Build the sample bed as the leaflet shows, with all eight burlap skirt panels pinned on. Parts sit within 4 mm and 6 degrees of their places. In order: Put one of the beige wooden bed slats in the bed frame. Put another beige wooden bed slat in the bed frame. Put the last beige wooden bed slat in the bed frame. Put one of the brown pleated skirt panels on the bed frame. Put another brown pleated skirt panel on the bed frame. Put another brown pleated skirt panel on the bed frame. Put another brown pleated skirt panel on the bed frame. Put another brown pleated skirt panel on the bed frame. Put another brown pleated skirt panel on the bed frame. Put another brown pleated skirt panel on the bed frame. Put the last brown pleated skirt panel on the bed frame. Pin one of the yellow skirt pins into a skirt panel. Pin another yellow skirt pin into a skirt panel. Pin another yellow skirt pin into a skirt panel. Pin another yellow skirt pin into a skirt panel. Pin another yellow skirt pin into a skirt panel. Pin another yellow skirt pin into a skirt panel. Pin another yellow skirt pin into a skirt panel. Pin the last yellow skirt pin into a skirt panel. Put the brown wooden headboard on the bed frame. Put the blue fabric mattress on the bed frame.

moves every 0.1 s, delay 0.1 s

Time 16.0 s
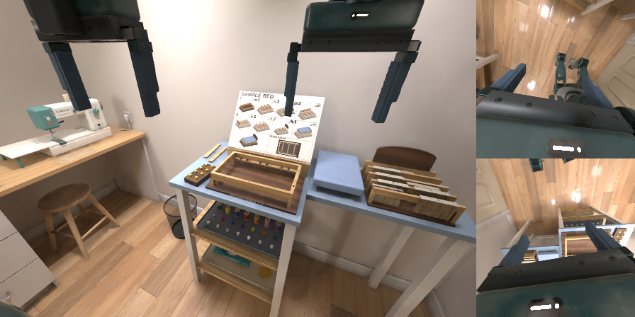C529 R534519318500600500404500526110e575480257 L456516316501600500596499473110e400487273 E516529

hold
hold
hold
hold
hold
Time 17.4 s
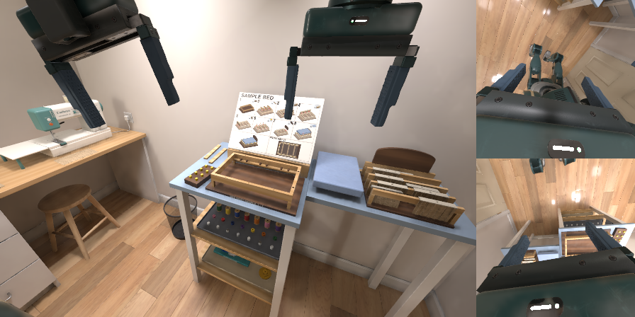C529 R534520318500600499404500526110e576479257 L464515313532595495595468498110e395489269 E516529

L524477498484476471500e485511488
L523470500479474468500e485513488
L519462504475473465500e484515488
L513455509470473463500e483517488
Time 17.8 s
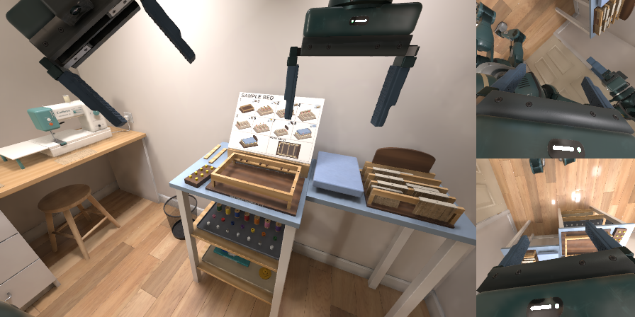C529 R534520318500600499404500527110e576479257 L474506312570571493568437538110e389493264 E516529

L505450516465473461500e483518489
L495447523460473459500e483521490
L484447531455475457500e483523490
L471451538450479455500e484524492
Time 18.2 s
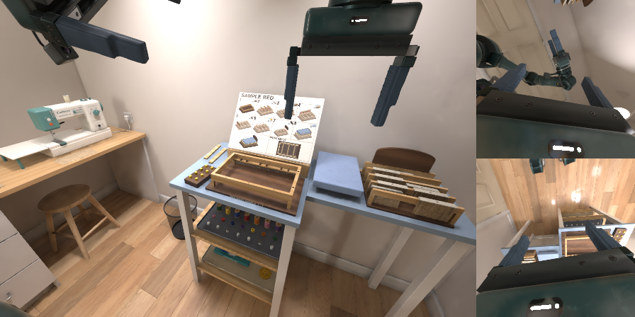C529 R534520318500600499404500526110e575479257 L477486318598520505507447585110e382500259 E516529

L460461546446482453500e485525494
L451474552442485451500e486526496
L446492556439489450500e487528498
L446513557437493450500e489528500
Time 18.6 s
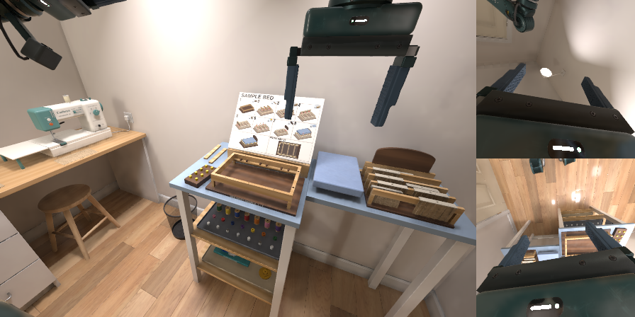C529 R534520318500600499404500526110e576479257 L461469337588469536473531591110e376510256 E516529

L451535555436496450500e490528502
L460554550435498450500e492527505
L472571542435499451500e493527507
L486584531436500455500e495527510
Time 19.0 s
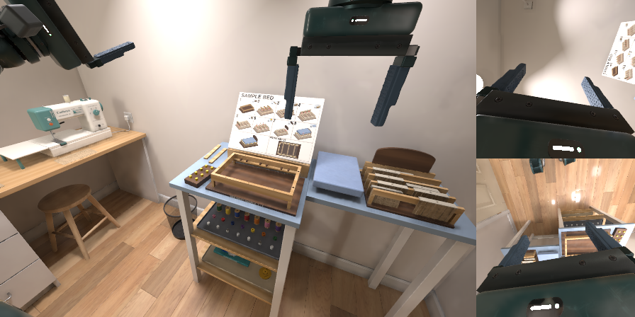C529 R534520318500600499404500526110e576479257 L441482359559468574521595524110e372522257 E516529

L498590519438500461500e497526513
L505590510443498469500e499524516
L507587504448495478500e501524520
L507583501454492485500e502523522
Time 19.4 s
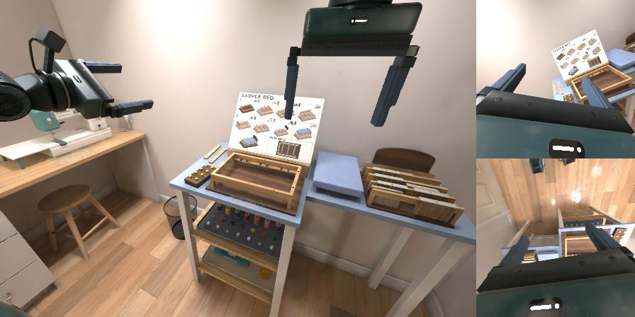C529 R534520318500600499404500526110e576479257 L439518369551511585569554452110e371532262 E516529

L507576498459491491500e505520524
L506569494464490496500
L506562491467489500500
Re500500501 L505554488470489503500e509513525
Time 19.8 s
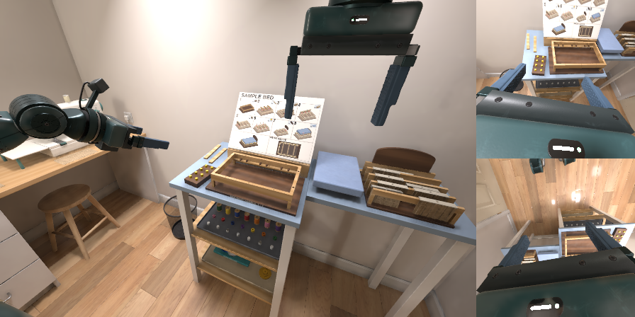C529 R534520318500600499404500526110e575479257 L443551368547552571581507441110e372541271 E516529

L504547486473489504500e510508524
L502540484475488506500e509504522
L501535484478489508500e510503522
L498527486483490508500e509502518
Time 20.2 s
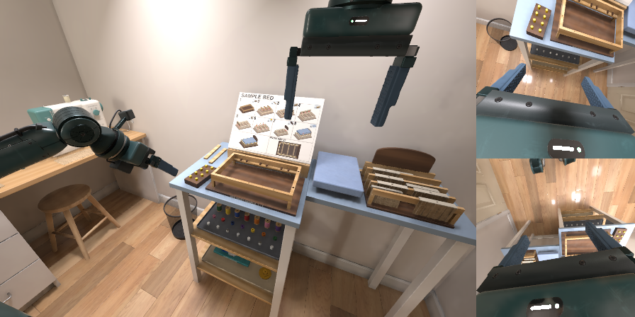C529 R534520318500600499404500526110e576479258 L445571362533579551589491456110e376545281 E516529

L497521487486490508500e508500516
L497516489488491508500e507498514
L497511491490493508500
L496509492493494507500
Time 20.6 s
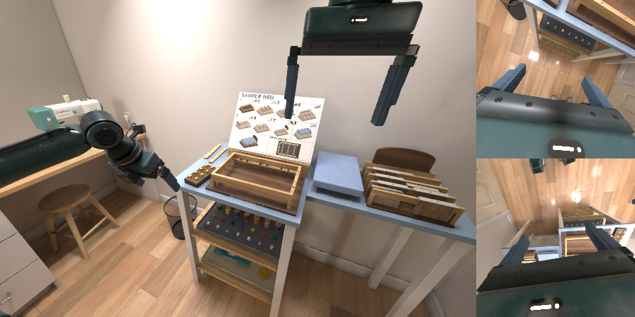C529 R534520318500600499404500527110e576479258 L444580357517592536596494471110e380545288 E516529

L497507494495495505500
L498504496497497503500
L499502498498498502500
hold
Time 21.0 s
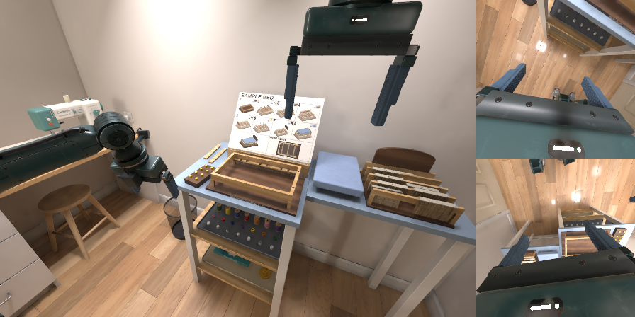C529 R534520318500600499404500526110e576479258 L443583355507595530598499478110e382545291 E516529

hold
hold
hold
R498501500500501502500
R494502501500501504500
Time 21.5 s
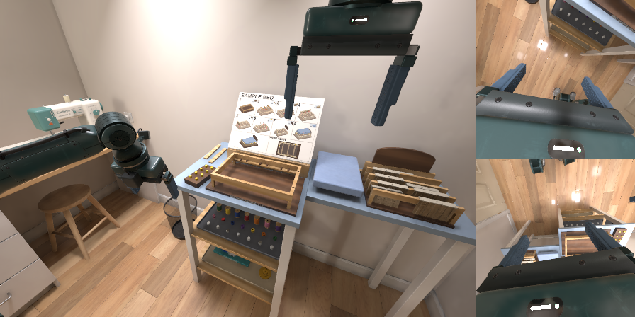C529 R534520318500600499404500527110e576479258 L443583354506596529598500479110e382545291 E516529

R490502501499502506500e501500500
R486502501499503509500e501500500
R482503501498505512500e503501500
R479503501498506515500e505503502
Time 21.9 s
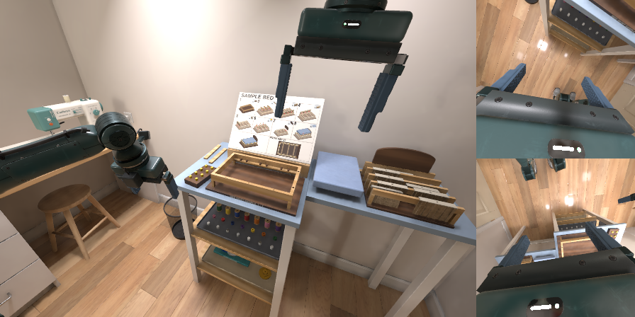C529 R530521319489599499405490530110e576480258 L443583354506595529598500479110e382545291 E516529

R475501502497508517500e506503502
R472498502496509520500e506504502
R470495503495511522500e507504502
R469492505493513524500e508505503
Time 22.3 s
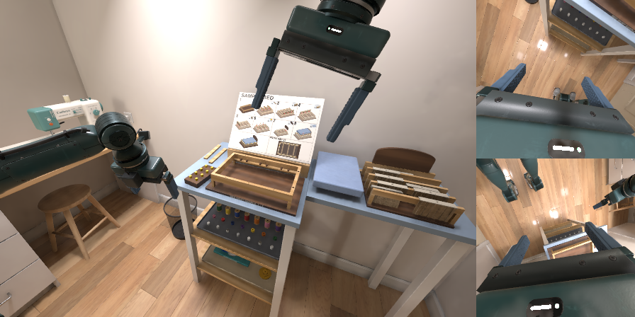C529 R519521319463593496415468542110e578481259 L443583354506596529598500479110e382545291 E516529

R468487507491516526500e509505503
R469483509489518528500e510506503
R471477513487520529500e510507503
R475473518484522530500e510507503
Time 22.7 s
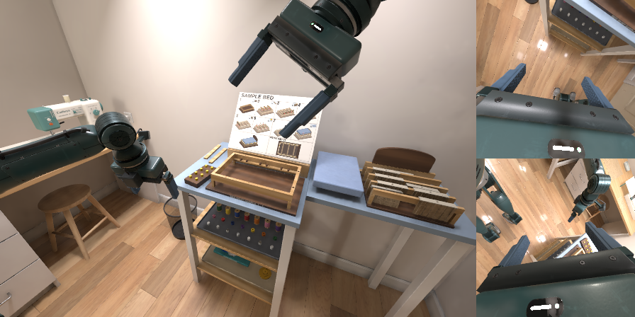C529 R505515323430572498445449566110e582483260 L443583354506596529598500479110e382545291 E516529

R481469523482524532500e511507503
R488468529479526533500e512508503
R497468535475527533500e512509503
R507470541472528534500e512509503
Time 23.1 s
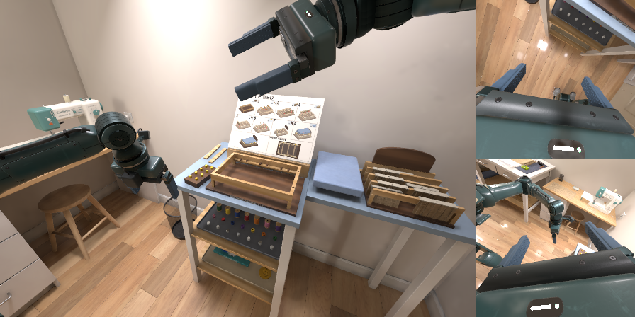C529 R498502333407535512496458591110e586486261 L443583354506596529598500479110e382545291 E516529

R517476547469529534500e513509503
R528484550466530534500e513510503
R537495552463530534500e513510502
R545508552461530534500e513511502
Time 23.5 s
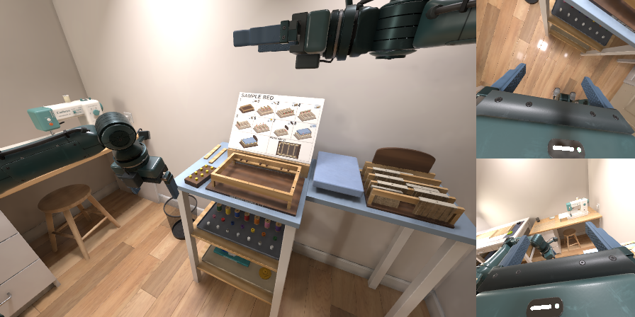C529 R507493353410502544544514589110e591490262 L443583354506595529598500479110e382545291 E516529

R551521550459530534500e513511502
R555535544457530533500e512511502
R556548536455530532500e512511501
R555558526454531531500e512512501
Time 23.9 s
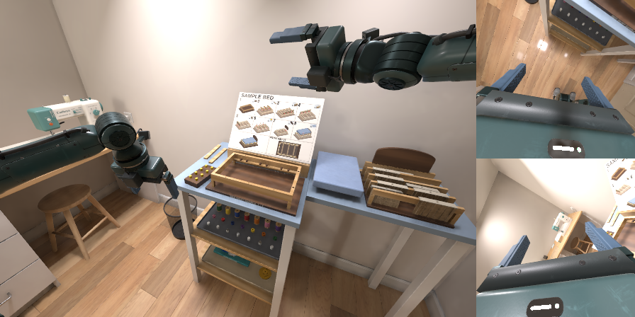C529 R528504373438504578549579536110e596494263 L443583354506595529598500479110e382545291 E516529

R554563515455531529500e511511501
R549562504457529524500e509509501
R545555496461527517500e506507501
R541546489465523511500e503504501
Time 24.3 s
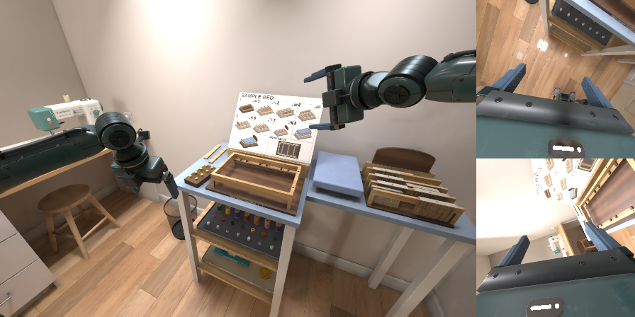C529 R550530378467539586513592463110e600499264 L443583354506595529598500479110e382545291 E516529

R541536484469520506500
R541526480473517501500
R540519478475514498500
R539512476477512496500
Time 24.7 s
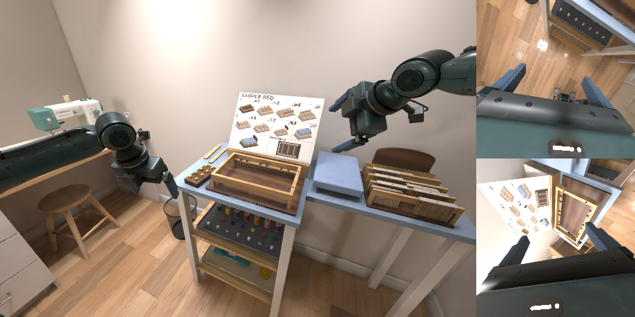C529 R567544371485572568492568427110e602500264 L443583354506595529598500479110e382545291 E516529

R537508474478510495500e496495499
R534503472479509495500e495494498
R531500471480507496500e496495498
R528498470482506498500e498496498
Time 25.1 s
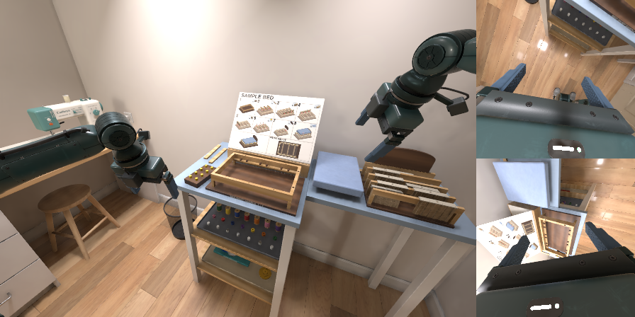C529 R582547360497590544483543411110e601499263 L443583354506596529598500479110e382545291 E516529

R524496470483505499500
R520495471484504499500
R516494474486504499500
R513493476487503500500
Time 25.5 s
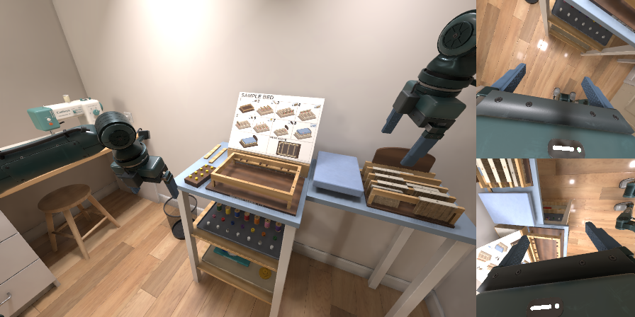C529 R592545348501598521478521405110e601498262 L443583354506596529598500479110e382545291 E516529

R511492478489502500500
R508493481490502501500e498496499
R507494485492502501500e497496499
R505495488494501501500
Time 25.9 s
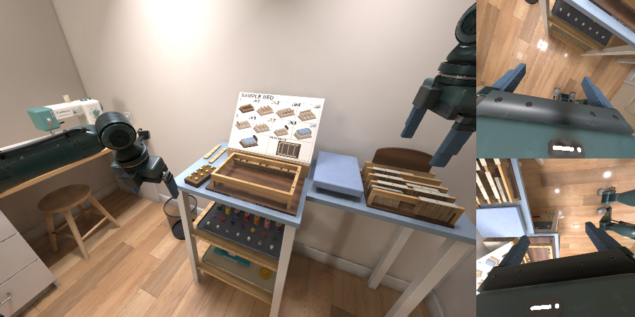C529 R596542339501600506474506404110e601497261 L443583354506595529598500479110e382545291 E516529

R503497491496500500500
R502497494497500500500
hold
R500500500
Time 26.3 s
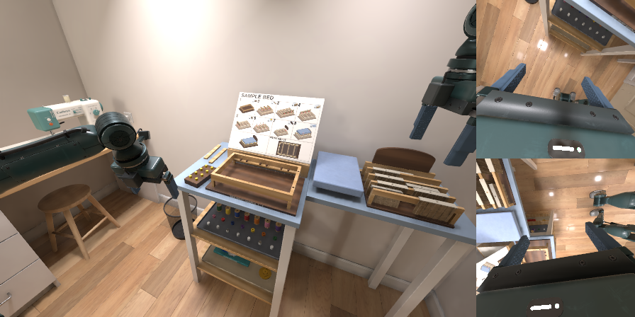C529 R597540336500600500474500404110e600496261 L443583354506596529598500479110e382545291 E516529

hold
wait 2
B502502499
B509505497
B518511494
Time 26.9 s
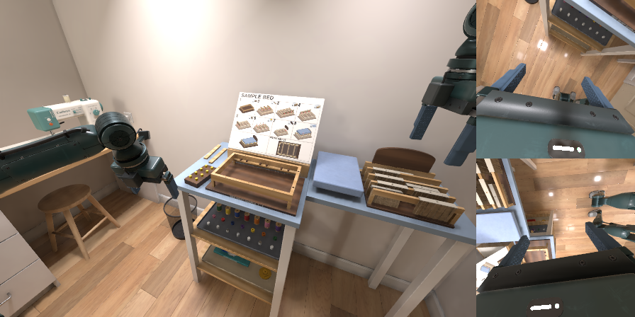C529 R597541336500600500474500404110e600496262 L443583354506595529598500479110e382545291 E516529

B527517491
B536522488
B543526486
B549529484
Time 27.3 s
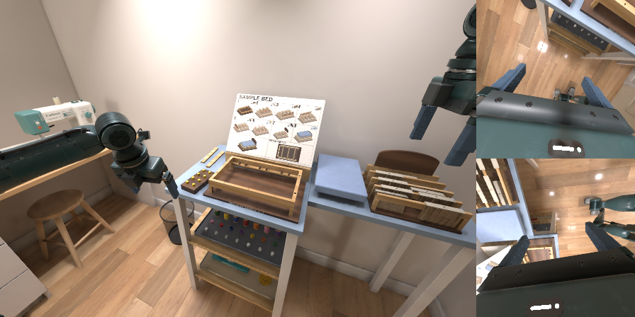C529 R597541336500600500474500404110e600496262 L443583354506595529598500479110e382545291 E516529

B554532482
B557535481
B559536480
B560536480
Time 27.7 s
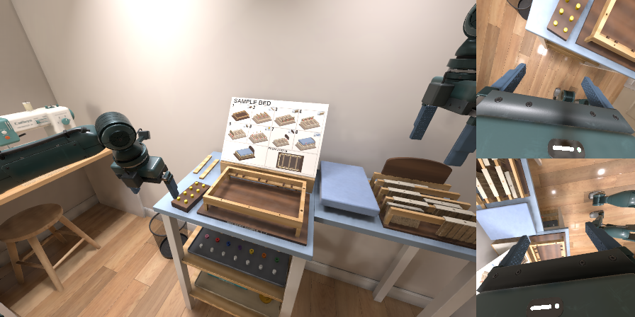C529 R597541336500600500474500404110e600496261 L443583354506595529598500479110e382545291 E516529

B559535480
B557534481
B553532482
B548529484
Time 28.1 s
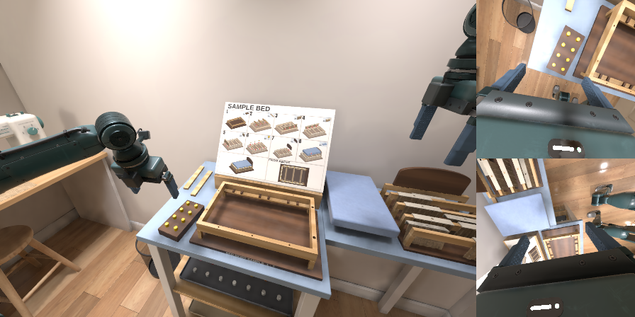C529 R597541336500600500474500404110e600496261 L443583354506596529598500479110e382545291 E516529

B541525486
B534520488
B526515491
B517510495
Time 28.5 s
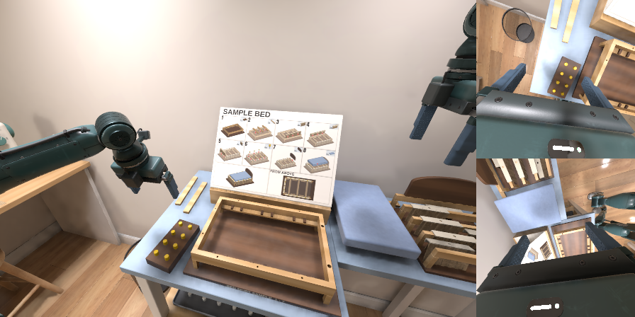C529 R597541336500600500474500404110e600496261 L443583354506596529598500479110e382545291 E516529

B508505498
hold
hold
hold
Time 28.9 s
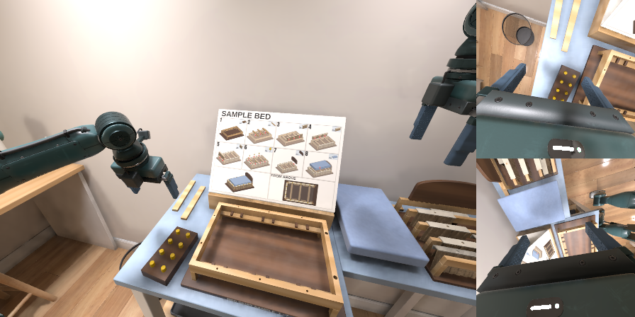C529 R597541336500600500474500404110e600496261 L443583354506596529598500479110e382545291 E516529

hold
L502492506500500500460
L506484513500500500460
L512485526500500500460
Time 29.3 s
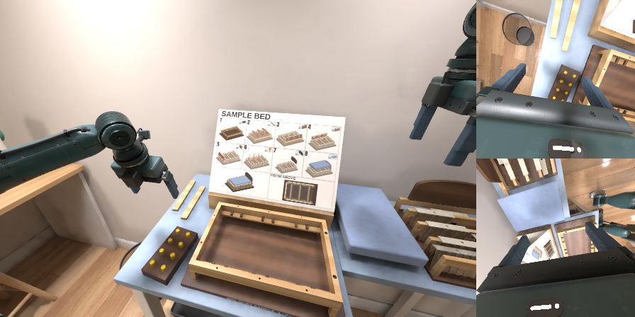C529 R597541336500600500474500404110e600496261 L443582355506596529598500479106e383545292 E516529

L516493536500500500460
L517501537500500500460
L515506532500500500460
L512513527500500500463
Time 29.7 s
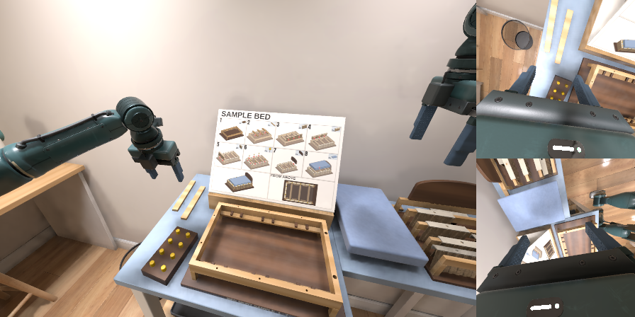C529 R597541336500600500474500404110e600496261 L449578368506596529598500479070e392545302 E516529

L510519525
L509526521
L508531517
L506537514e508509505
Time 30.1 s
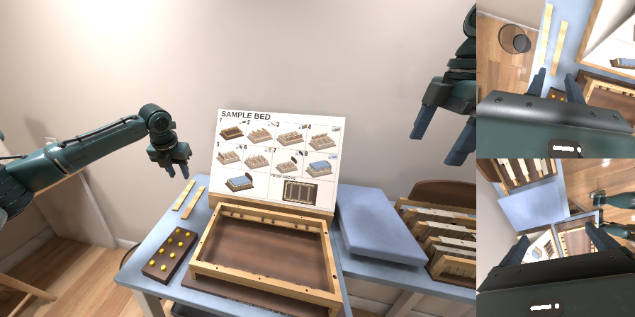C529 R597541336500600500474500404110e600496261 L454586379506596528598500479034e399548309 E516529

L505542512
L503547508
L502551505
L501544503
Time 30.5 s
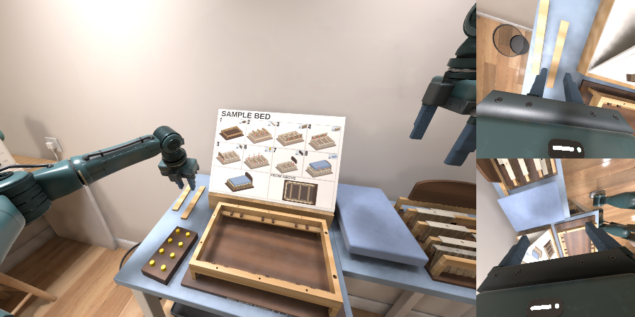C529 R597540336500600500474500404110e600496261 L456603384506596529598500479033e403553311 E516529

L501532501
L500517500
hold
L500500500
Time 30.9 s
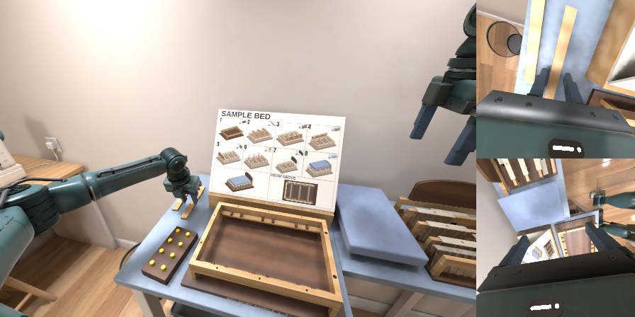C529 R597540336500600500474500404110e600496261 L456617385506596529598500479033e404559311 E516529

L500500500500501500500
L500500500
hold
L500500500
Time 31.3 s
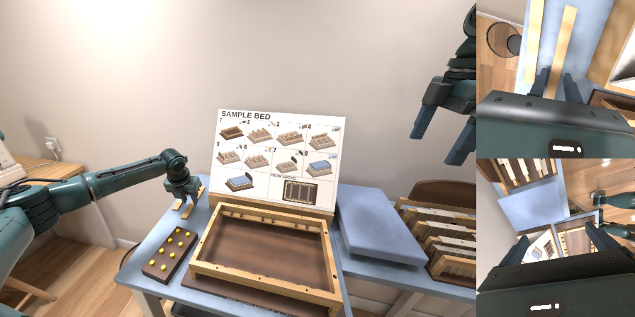C529 R597540336500600500474500404110e600496261 L456617385506596529598500478033e404559311 E516529

L501504501500501500500
L501509502500502500500
L501512501
L501512500500501500500
L501507500
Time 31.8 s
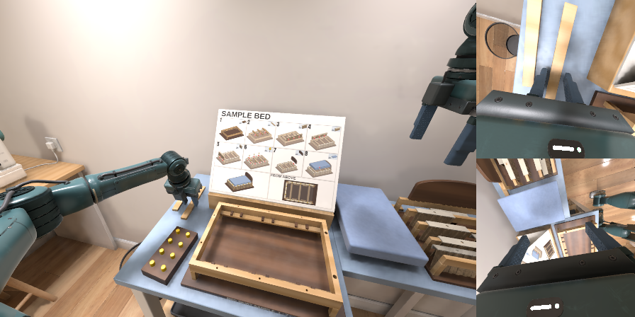C529 R597540336500600500474500404110e600496261 L456620385507596529597500476033e405560311 E516529

hold
hold
L499500500500500500467
hold
hold
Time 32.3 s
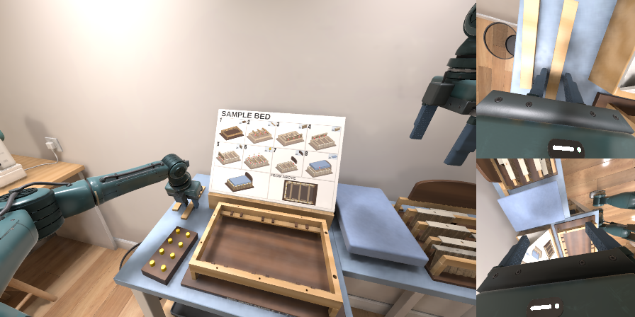C529 R597540336500600500474500404110e600496261 L457622385507596529597500476032e405561311 E516529

hold
hold
hold
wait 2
L501488500
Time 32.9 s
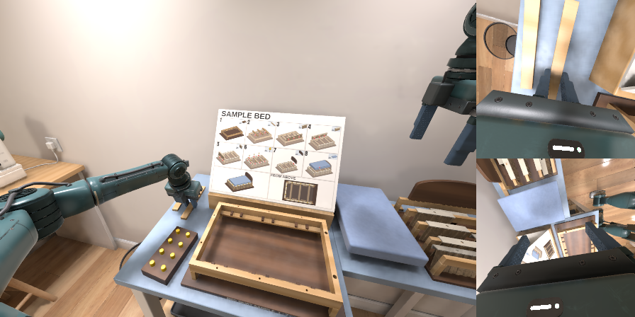C529 R597540336500600500474500404110e600496261 L456622385507596529597500476021e405561311 E516529

L501474500
L500460497e493483499
L499455492e491481498
L499458484e487483494
